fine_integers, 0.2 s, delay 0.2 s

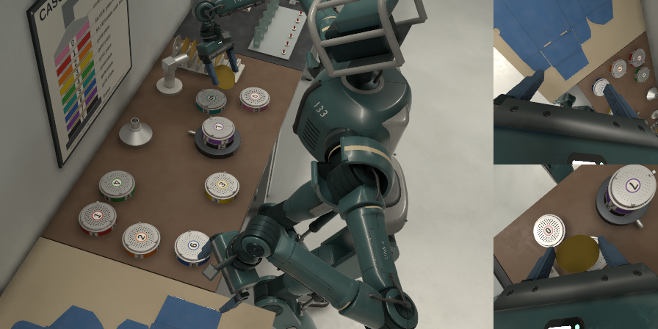R 350 -363 880, -37 31 -87, 64 77 0, 78. L 334 447 1013, 36 -8 -93, 45 -86 25, 110. Base. Camera 344 1127 2141, -4 -67 -74, -100 -3 9
35013,-36254,87988,-8965,-25005,-2319,7831,33446,44710,101286,28283,7507,5036,11000,0,0,0

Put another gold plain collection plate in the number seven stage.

35476,-32142,87797,-9453,-22055,-3874,7230,33451,44690,101348,28280,7504,5043,11000,5,0,0
